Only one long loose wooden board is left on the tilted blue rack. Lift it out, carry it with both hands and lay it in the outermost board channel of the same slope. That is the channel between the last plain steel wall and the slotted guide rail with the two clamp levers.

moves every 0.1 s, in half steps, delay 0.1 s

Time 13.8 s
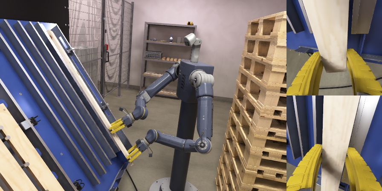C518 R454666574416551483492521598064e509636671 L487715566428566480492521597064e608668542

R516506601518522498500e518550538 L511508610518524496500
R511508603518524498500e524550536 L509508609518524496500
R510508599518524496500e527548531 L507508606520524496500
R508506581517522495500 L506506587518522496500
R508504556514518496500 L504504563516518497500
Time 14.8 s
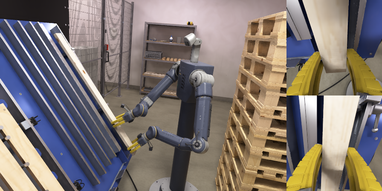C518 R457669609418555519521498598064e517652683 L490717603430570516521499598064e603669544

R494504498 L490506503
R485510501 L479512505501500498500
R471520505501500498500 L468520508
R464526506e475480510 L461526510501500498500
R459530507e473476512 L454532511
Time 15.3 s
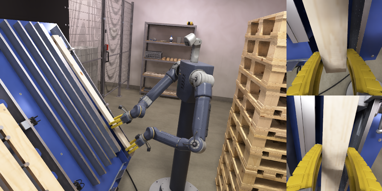C518 R452673610419555519521497598064e515650683 L486721604431571516521498598064e599670546

R459530507 L451534513
R466526505500498500500 L457530513502498501500
R475518504 L465524509501498503500
R484512503499498502500 L474518508
R491508501499498502510 L483512505501500503500
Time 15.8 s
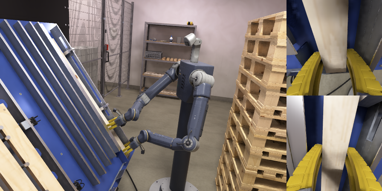C518 R442680612419555519521497598064e509645685 L475728606431570516521498598064e590672552

hold
R503498499500500500500 L497500501
hold
hold
hold
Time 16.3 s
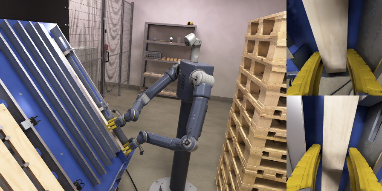C518 R441681612418554519521498598075e509645685 L474729606430569516521498598064e589672554

R503498499
R521486495
R544470488 L500500500
R567454483e527524488 L502502494499500497500
R575440486499498502500e531528490 L502504488498500495500
R564430503493488502500e519530524 L504504489
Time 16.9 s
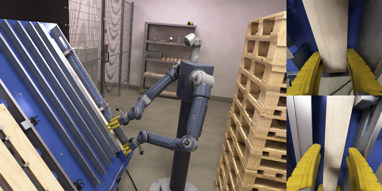C518 R450675610418555518520498598074e512649684 L474730606430570516521498598064e589672554

R546426525486480504500e497524563 L503504491497502497500
R520426545483476505500e474508588
R505434546483478505500e465494589 L501500498499500497500
R498458531490486503500
hold
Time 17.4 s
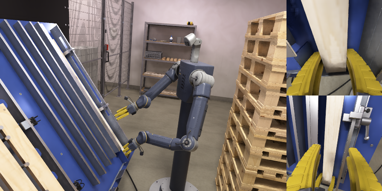C518 R460656617415553497503510599075e510653700 L474731604432571515521499598064e588672553

hold
R497500501
hold
hold
L501502498500500500511
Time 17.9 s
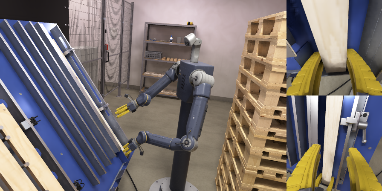C518 R460654618415553495501511599075e509652703 L474731604432572515521499598064e588671553

hold
hold
hold
hold
hold
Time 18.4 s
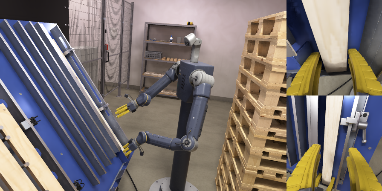C518 R460654618415553495501511599075e509652702 L474731604432572515521499598076e588671553

L511492500
L530478493
L551462488
L569450484
L571446472504506499500
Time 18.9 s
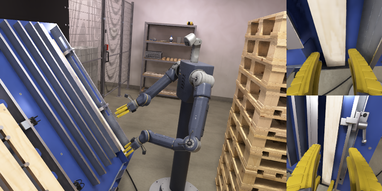C518 R460654618415553495501511599075e509652702 L480726603432572515521499598076e593671549

L564450457511518498500
L545458444517524495500
L529470442517526495500
L514482454514518496500
L505492474
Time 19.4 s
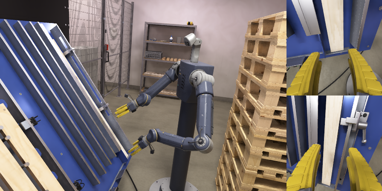C518 R460654618415553495501511599075e509652703 L495715592437571531534490593076e602654526

L500498494503504499500
L500500500
hold
hold
hold
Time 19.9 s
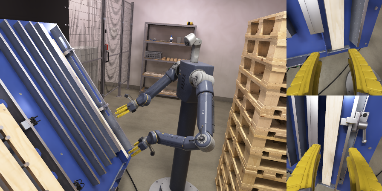C518 R460654618415553495501511599075e509652702 L496714589439571536538486592076e601649521

hold
hold
hold
hold
hold
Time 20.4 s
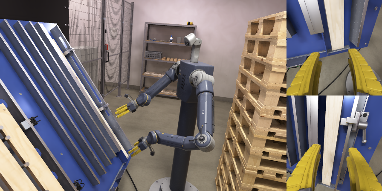C518 R460654618415553495501511599075e509652702 L496714589439571536538486591076e601649521

hold
hold
hold
hold
hold
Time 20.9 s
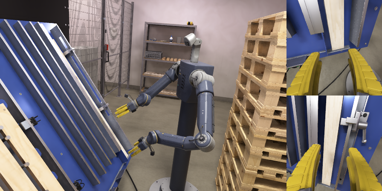C518 R460654618415553495501511599075e509652702 L496714589439571536538486591076e601649521

done
